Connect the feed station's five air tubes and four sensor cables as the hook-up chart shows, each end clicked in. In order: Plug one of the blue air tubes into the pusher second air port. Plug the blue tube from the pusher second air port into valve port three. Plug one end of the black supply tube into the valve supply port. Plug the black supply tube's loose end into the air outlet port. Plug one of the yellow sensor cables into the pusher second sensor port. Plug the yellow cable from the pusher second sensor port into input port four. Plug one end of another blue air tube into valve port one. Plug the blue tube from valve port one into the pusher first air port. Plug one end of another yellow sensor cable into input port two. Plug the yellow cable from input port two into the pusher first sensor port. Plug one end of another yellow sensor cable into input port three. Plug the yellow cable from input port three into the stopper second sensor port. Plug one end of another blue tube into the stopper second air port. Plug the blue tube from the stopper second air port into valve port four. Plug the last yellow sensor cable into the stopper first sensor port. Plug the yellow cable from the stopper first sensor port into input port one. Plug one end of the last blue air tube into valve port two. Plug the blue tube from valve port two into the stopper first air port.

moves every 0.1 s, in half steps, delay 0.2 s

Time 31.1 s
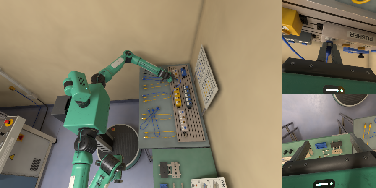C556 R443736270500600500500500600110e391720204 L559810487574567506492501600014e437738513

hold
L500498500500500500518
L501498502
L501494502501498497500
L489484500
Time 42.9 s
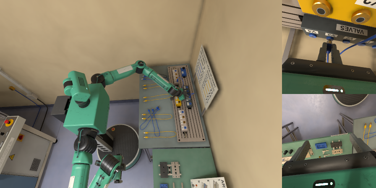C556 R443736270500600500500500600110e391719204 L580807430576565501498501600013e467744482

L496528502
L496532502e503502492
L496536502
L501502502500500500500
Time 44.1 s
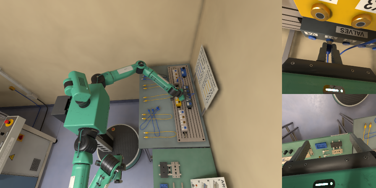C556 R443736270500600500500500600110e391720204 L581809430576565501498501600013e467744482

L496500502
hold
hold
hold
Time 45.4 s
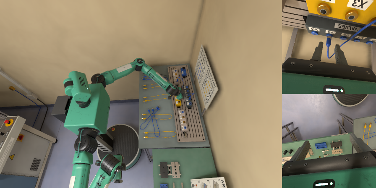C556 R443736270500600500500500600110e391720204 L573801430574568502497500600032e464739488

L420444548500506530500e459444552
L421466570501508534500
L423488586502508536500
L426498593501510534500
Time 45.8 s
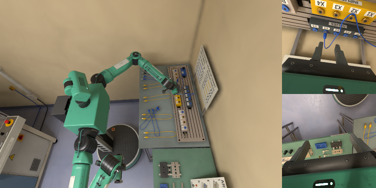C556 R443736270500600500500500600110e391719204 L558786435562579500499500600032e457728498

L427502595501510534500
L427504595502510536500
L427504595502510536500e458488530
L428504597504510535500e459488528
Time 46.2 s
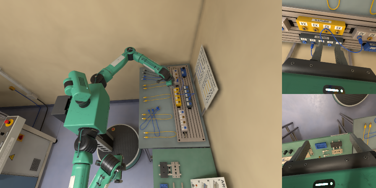C556 R443736270500600500500500600110e391720204 L542785453541591498507499600032e445724509

L428502597506510534500e464492523
L425504596506510536500e467496520
Re503500501 L426504598506510536500e472494516
L428506597506510536500
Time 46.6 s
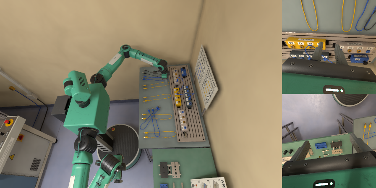C556 R443736270500600500500500600110e391719204 L525786476514599498515499599032e433722517

L428508597507510534500
L427514595507510534500
L427520595509510533500
L428528593509510533500
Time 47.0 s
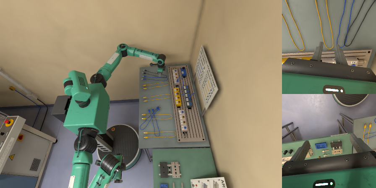C556 R443736270500600500500500600110e391719204 L512787494492600502522500597032e428722519

L429534590511510532500e493504505
L431538589511510532500
L433536588511510532500
L430538587512510530500
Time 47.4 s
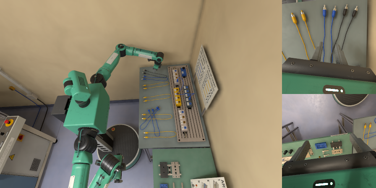C556 R443736270500600500500500600110e391719204 L497794513469595510530500596032e424723521

L432538587512510530500
L435540583511510528500
R497500499 L442544574511508526500
L456548555509506518500e515516494
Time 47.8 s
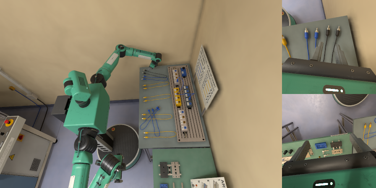C556 R443736270500600500500500600110e391719204 L483802532450584520536500593032e422726522

L470550536507504512500e522516491
L484540519505504507500
L490532508
L495516504
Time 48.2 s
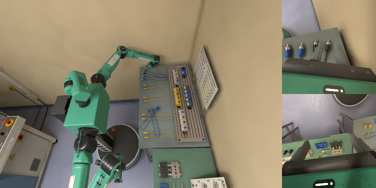C556 R443736270500600500500500600110e391720204 L474812545439574527541500591032e425729521

L496504502500500500500
hold
hold
hold
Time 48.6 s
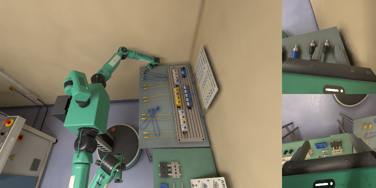C556 R443736270500600500500500600110e391720204 L473817546438573528541500591032e426731520

hold
L499496498
L498496496
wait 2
L499498498
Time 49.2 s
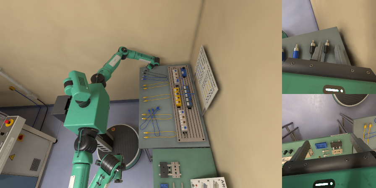C556 R443736270500600500500500600110e391720204 L473817546438573528542500591032e426731520

hold
L497504499
L495514498
L494520496
L496522495
L497522497
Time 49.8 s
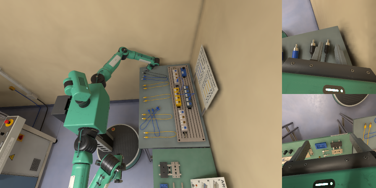C556 R443736270500600500500500600110e391720204 L472819546438573528542500591032e426732520

L499520498
L499514498
hold
hold
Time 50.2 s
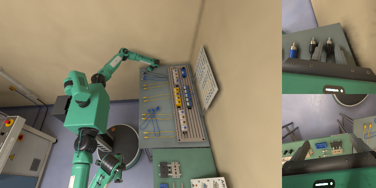C556 R443736270500600500500500600110e391720204 L472824545438573528542500591032e428734519

L497496499500500500468
hold
L498498501
hold
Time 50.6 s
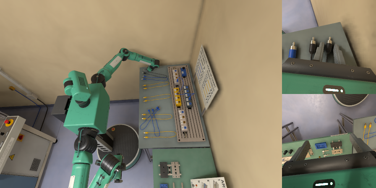C556 R443736270500600500500500600110e391720204 L472824545438573528541500591016e428734519

L499496498
L501482497499498498500
L503466497498498496500
L508446494497498493500
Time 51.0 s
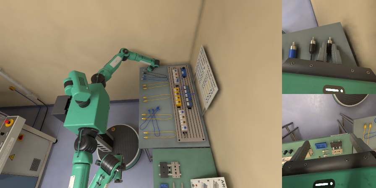C556 R443736270500600500500500600110e391720204 L473823545438573528541500591013e428734519

L516430491495496489500
L529416486492494482500e475462513
L539408479489492474500
L547404476488490470500
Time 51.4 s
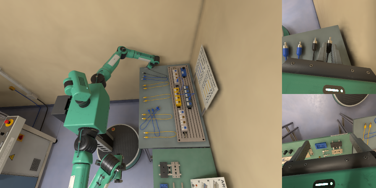C556 R443736270500600500500500600110e391719204 L477809543444580524539500592013e422728522

L550404475489490468500
L555404475488490466500
L553404476488490466500
L552402474489490463500
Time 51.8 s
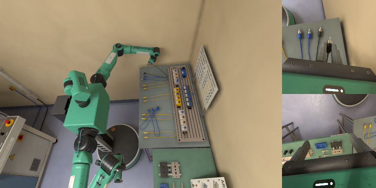C556 R443736270500600500500500600110e391719204 L486792539461591514533499594013e417723524

L550402475489490463500
L545402477489490463500
L537402478492490464500e480482504
L522402480492490464500e468482507
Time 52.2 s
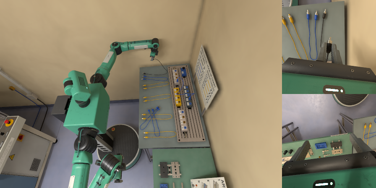C556 R443736270500600500500500600110e391719204 L497771534485599504526500597013e413720525

L510402483491490463500
L502402484493490462500
L498402486494490464500
L498402486494490464500
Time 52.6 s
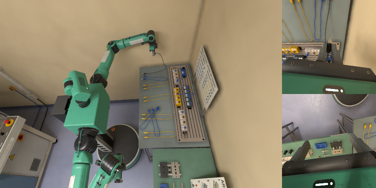C556 R443736270500600500500500600110e391720204 L502751530512599498518500598013e406717527

L498402486494490464500
L498402486495490463500
L497402486497490462500
L496404484497492462500
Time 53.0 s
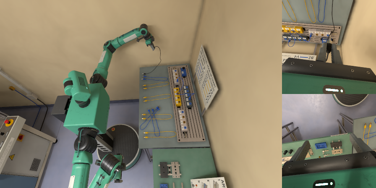C556 R443736270500600500500500600110e391720204 L502730527538592496510500599013e397718528

L496406484497492462500
L497416488497492467500
L498430490499492472500
L499448492501494480500
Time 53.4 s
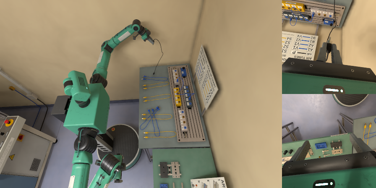C556 R443736270500600500500500600110e391720204 L501710525562579498503500600013e391719529

L498466494499498487500
L497482497500500494500
L497492499
hold
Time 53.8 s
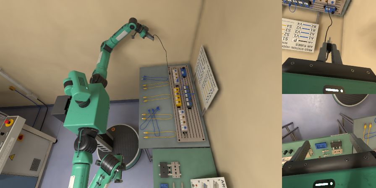C556 R443736270500600500500500600110e391720204 L501701523571570500500500600013e389719529

hold
hold
hold
hold
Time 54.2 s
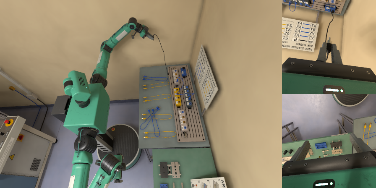C556 R443736270500600500500500600110e391720204 L501700523571570500500500600013e389719529

hold
hold
hold
hold
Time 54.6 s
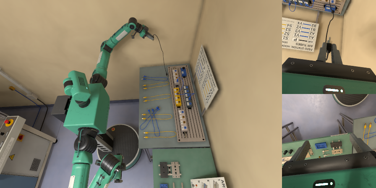C556 R443736270500600500500500600110e391720204 L501700523571570500500500600013e389719529

hold
hold
hold
hold
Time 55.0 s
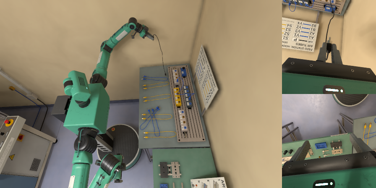C556 R443736270500600500500500600110e391720204 L501700523571570500500500600013e389719529

hold
hold
hold
hold
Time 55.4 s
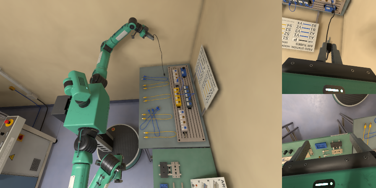C556 R443736270500600500500500600110e391720204 L501700523571570500500500600013e389719529

hold
hold
hold
hold
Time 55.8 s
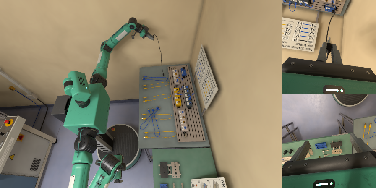C556 R443736270500600500500500600110e391720204 L501700523571570500500500600013e389719529

hold
hold
hold
hold
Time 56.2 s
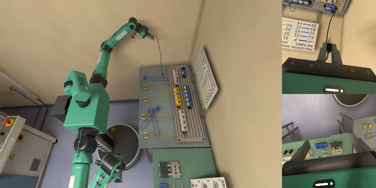C556 R443736270500600500500500600110e391720204 L501700523571570500500500600013e389719529

hold
hold
hold
hold
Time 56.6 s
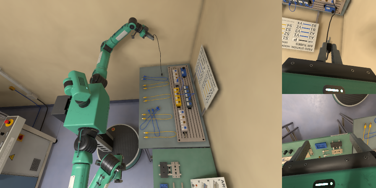C556 R443736270500600500500500600110e391720204 L501700523571570500500500600013e389719529

hold
hold
hold
hold
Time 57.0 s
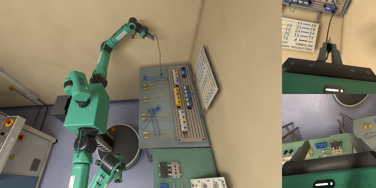C556 R443736270500600500500500600110e391720204 L501700523571570500500500600013e389719529

hold
hold
hold
hold
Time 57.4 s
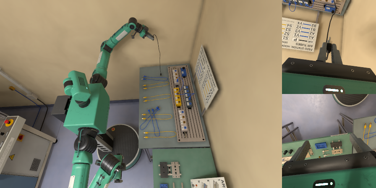C556 R443736270500600500500500600110e391720204 L501700523571570500500500600013e389719529

hold
hold
hold
hold
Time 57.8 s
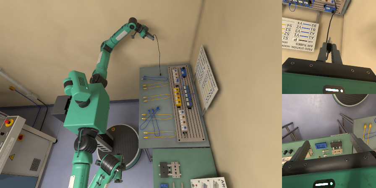C556 R443736270500600500500500600110e391720204 L501700523571570500500500600013e389719529

hold
hold
hold
hold
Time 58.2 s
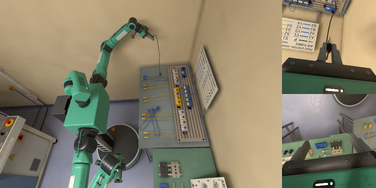C556 R443736270500600500500500600110e391720204 L501700523571570500500500600013e389719529

hold
hold
hold
hold
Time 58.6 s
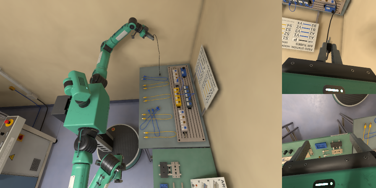C556 R443736270500600500500500600110e391720204 L501700523571570500500500600013e389719529

hold
hold
hold
hold
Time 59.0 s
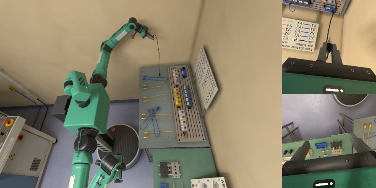C556 R443736270500600500500500600110e391720204 L501700523571570500500500600013e389719529

hold
L502512495
L510528492499500498500
L517546489500500496500
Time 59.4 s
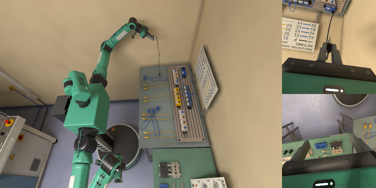C556 R443736270500600500500500600110e391720204 L502701523571570500500500600013e389719529

L523560486500500496500
L527578482500500496500
L533588480500500494500
L538590478500500494500
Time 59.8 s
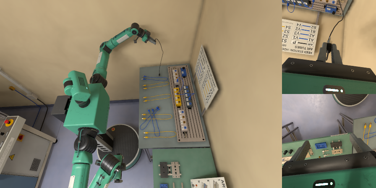C556 R443736270500600500500500600110e391720204 L506712521573569500500500600013e387721529

L543588474
L550584469500502496500
L558578467
L563572465498500496500
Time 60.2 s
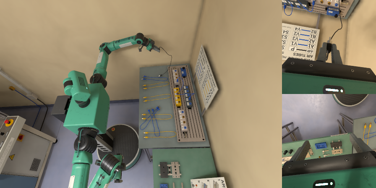C556 R443736270500600500500500600110e391720204 L515732516575566500500500600013e385722529

Re500500500 L567568464e561490496
L566568462
L567562464501500497500
L568568461
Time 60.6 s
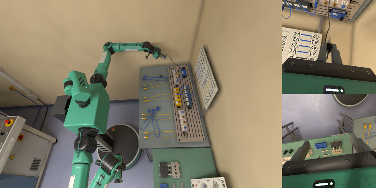C556 R443736270500600500500500600110e391720204 L530748509576565500500501600013e395721529

L569566463
L569566463
L569566463
L568566461501500497500
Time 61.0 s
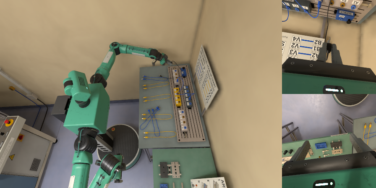C556 R443736270500600500500500600110e391720204 L547764500577564500500500600013e415721524

L568564459e583512466
L567560453
L566554445
L560550436
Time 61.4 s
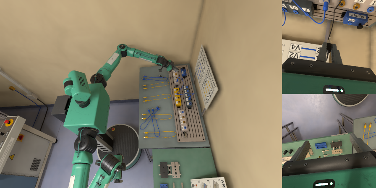C556 R443736270500600500500500600110e391719204 L562779491577564500500500600013e432724517

L557546429
L552544427499500498500e571524447
L547544431
L535544444
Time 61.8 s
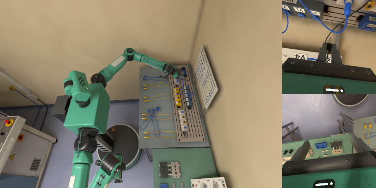C556 R443736270500600500500500600110e391719204 L573789478577564500500500600013e444728510

L523546460
L511538480
L504526490
L500514496
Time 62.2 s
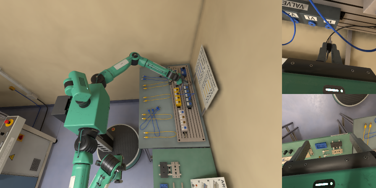C556 R443736270500600500500500600110e391720204 L580799468577563500500500600013e454734500

hold
hold
hold
hold
hold
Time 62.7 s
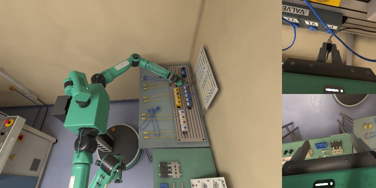C556 R443736270500600500500500600110e391720204 L581802467578563500500500600013e456737498

L497498503
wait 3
L495498498501500502500
L493502494500500504500
L491506493498500505500
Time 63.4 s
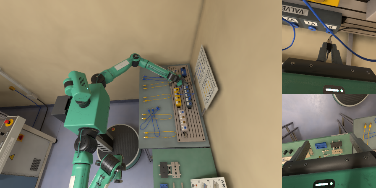C556 R443736270500600500500500600110e391720204 L581802467578563500500500600013e455736499

L492508497498500505500
L494508500
L497508499
L497506499
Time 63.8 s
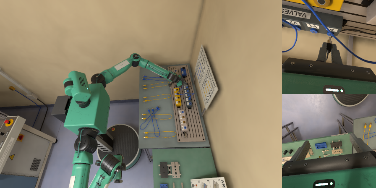C556 R443736270500600500500500600110e391720204 L580803466575566499500501600013e456736498

L500504500
L503502503
L503502501
L498502501
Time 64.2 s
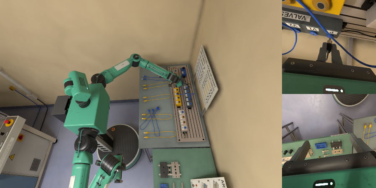C556 R443736270500600500500500600110e391720204 L580805466575566499500501600013e456737498

L496506500
L496510502
L496512502
L496516502
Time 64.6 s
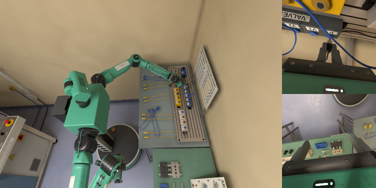C556 R443736270500600500500500600110e391720204 L580805466575566499500501600013e456737497

L496520502e507504491
L496520502e507502491
L496524502e507506491
L496528502e507510491
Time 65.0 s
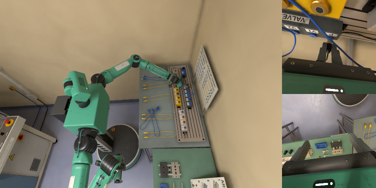C556 R443736270500600500500500600110e391719204 L580807466576565499500501600013e457738497

L496530502
L496528502
L496532502
L496536502
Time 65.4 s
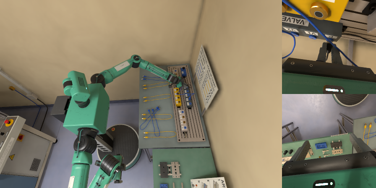C556 R443736270500600500500500600110e391719204 L580808466576565499500501600013e457739496

L501502502500500500500
L499502503500500504500
hold
hold
